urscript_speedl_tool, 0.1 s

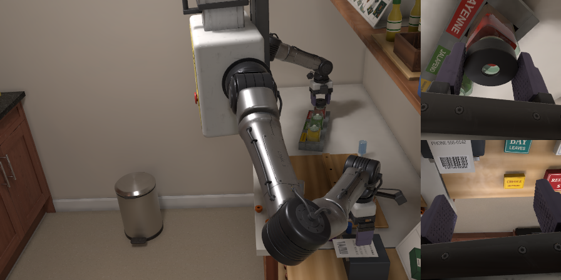R 315 795 896, 0 100 0, 8 0 -100, 94. L 442 902 1899, -1 100 0, 99 1 14, 56. Base. Camera 1861, -4 49 87, 100 8 0

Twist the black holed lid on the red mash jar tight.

speedl(in_tool([0.000, 0.000, 0.000, 0.00, 0.00, 0.00]), a=5) # right
rq_move(0) # right
speedl(in_tool([0.000, 0.000, 0.000, 0.00, 0.01, 1.86]), a=5) # left
rq_move(113) # left
set_base([0.000, 0.000, 0.00])
